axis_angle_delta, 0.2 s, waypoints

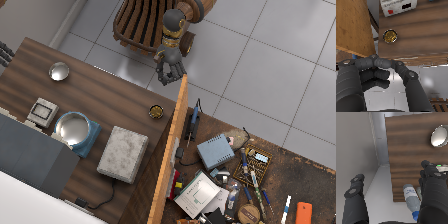R 700 -237 922, 0 0 -100, 0 100 0, 126, tips 0 -75 145, 23 74 147, 0 74 147, -23 74 147. L 513 357 827, 64 13 -75, -9 -97 -24, 0, tips 0 0 145, 23 -11 108, 0 -11 108, -23 -11 108. Camera 1040 696 2329, -27 -18 -95, -43 90 -5

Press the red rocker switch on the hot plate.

right position: -0.5 -0.4 0.1; rotation: 0.09 0.12 -0.99 0.3
left position: 4.3 -1.7 0.9; rotation: -0.45 -0.06 0.89 7.0; thumb: 0.0 0.1 0.1; index: 0.0 0.0 0.0; middle: 0.0 0.0 0.0; ring: 0.0 0.0 0.0
